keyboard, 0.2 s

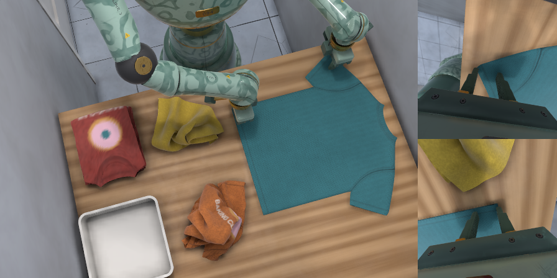R 73 1276 409, -1 100 -1, -26 0 97, 40. L 357 1277 583, -1 100 1, 26 1 -97, 40. Base. Camera 1302, -1 97 25, 100 1 0

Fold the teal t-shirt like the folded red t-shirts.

R> a3 f6 w1 L> d3 f5 w2
